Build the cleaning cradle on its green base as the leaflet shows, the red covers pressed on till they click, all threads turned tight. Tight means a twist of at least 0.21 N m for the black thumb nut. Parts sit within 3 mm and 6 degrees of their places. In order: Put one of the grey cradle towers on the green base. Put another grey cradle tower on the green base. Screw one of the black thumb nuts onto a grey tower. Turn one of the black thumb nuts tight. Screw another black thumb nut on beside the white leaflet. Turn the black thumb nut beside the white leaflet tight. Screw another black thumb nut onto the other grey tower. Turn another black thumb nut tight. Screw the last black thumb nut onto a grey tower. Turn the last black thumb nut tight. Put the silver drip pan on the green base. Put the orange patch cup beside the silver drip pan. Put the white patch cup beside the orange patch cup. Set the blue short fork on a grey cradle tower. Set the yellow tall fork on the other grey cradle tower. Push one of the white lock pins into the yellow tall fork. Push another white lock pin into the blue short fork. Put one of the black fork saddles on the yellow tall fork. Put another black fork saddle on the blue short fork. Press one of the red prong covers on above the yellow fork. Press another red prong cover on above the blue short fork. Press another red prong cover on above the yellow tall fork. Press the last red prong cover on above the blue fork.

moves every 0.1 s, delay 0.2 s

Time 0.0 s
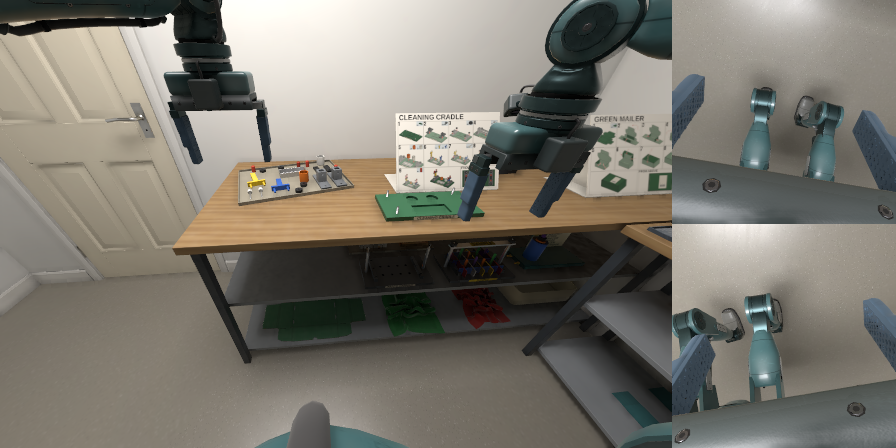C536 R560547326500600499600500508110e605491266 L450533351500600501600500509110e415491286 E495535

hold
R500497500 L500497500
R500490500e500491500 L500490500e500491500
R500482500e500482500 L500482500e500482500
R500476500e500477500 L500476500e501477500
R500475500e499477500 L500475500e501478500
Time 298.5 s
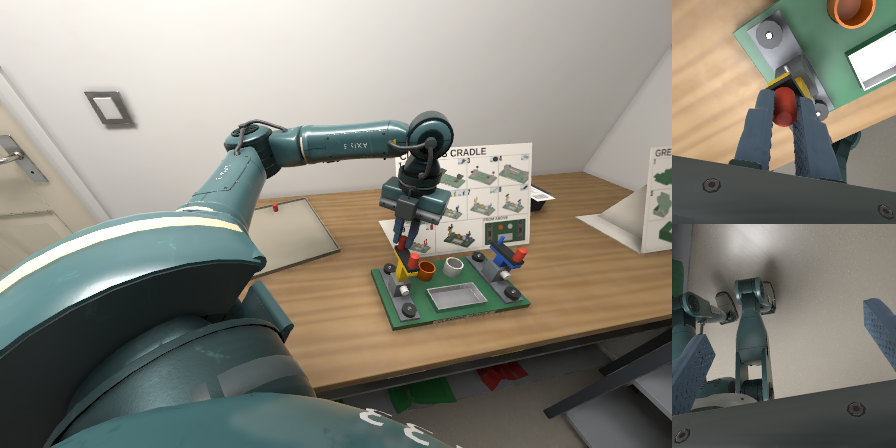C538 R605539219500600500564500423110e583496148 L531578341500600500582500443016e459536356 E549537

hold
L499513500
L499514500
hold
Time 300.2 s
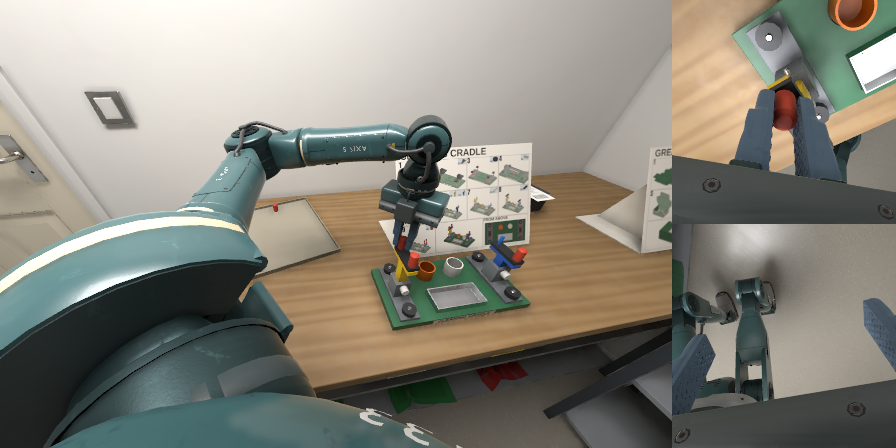C538 R605539219500600500564500423110e583496148 L531580341500600501582500443016e459536356 E549537

hold
L500499500
L500497500
L500485500
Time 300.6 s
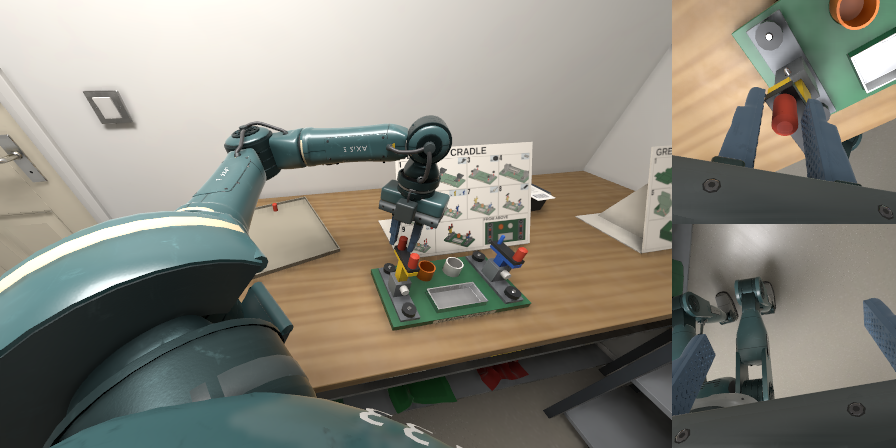C538 R605539219500600500564500423110e583495148 L531580341500600500582500443029e458536355 E549537

L497474503501499499500
L483477518502494499500
L465489534503488499500
L455502544503485498500
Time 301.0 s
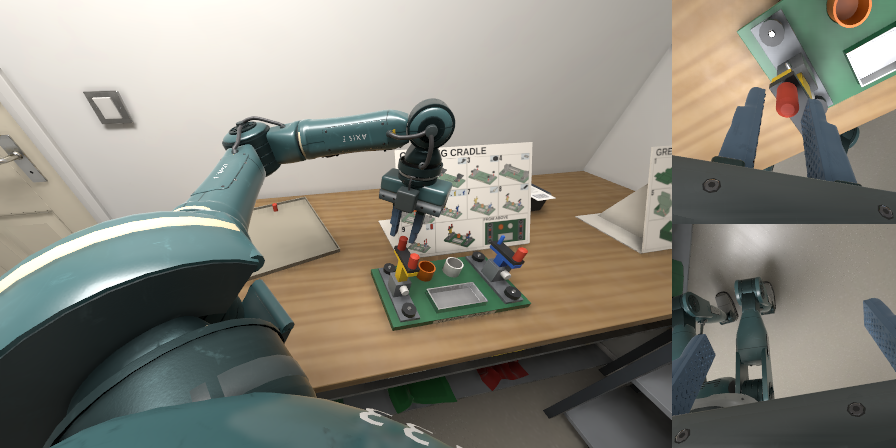C538 R605539219500600500564500423110e583495148 L530573342500600501583500444029e458535355 E549537

L452510545504483498500
L453515545505481499500
L453516545505480499500
L453518546506480499500
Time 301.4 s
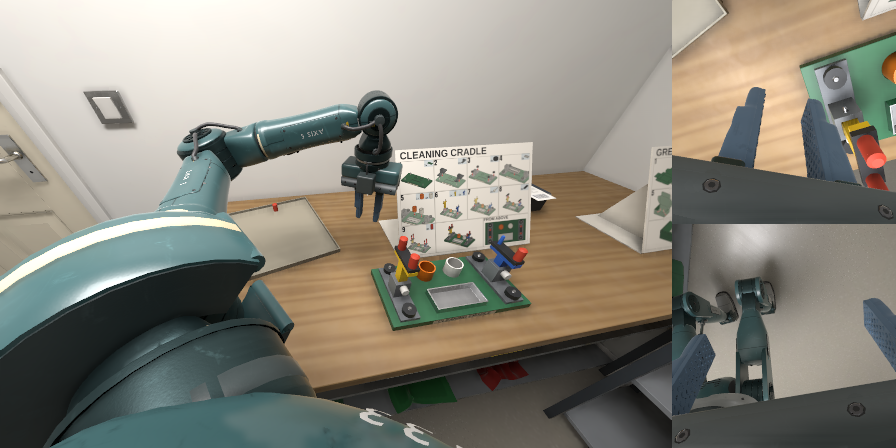C538 R605539219499600500564500423110e583496148 L512574360502600506593500464029e440537352 E549537

L452518546506479499500
L453517545506478500500
L453517545506478501500
L452517546506478501500
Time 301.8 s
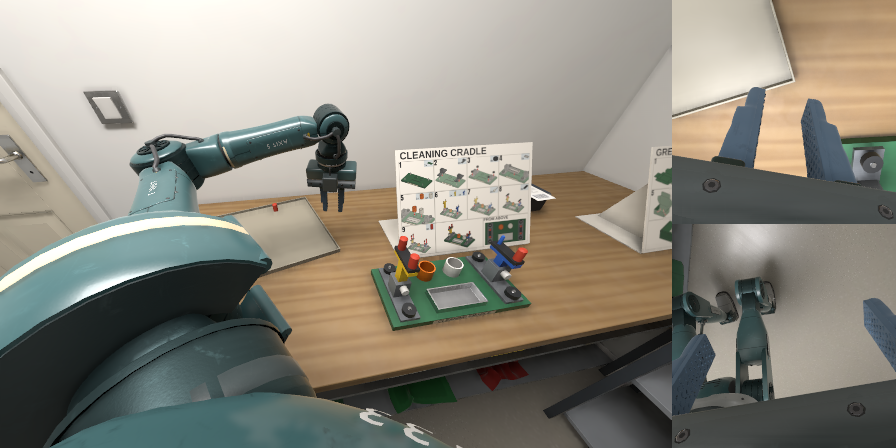C538 R605539219499600500564500423110e583496148 L492581379501599514600500494029e424540345 E549537

L452517546506478501500
L452517545506479501500
L452517545506480502500
L452518545506480502500
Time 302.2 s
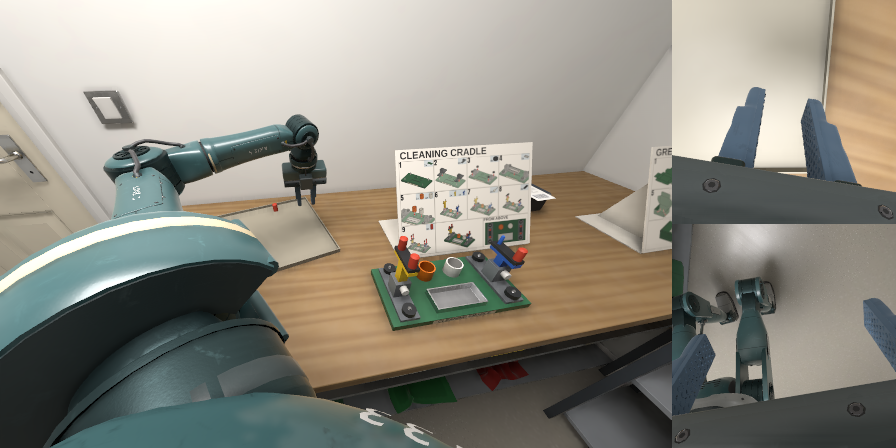C538 R605539219500600500564500423110e583496148 L472589399494598521597500526029e417540341 E549537

L454519543505482502500
L456521541504484503500
L461521537504486503500
L472520528503490502500
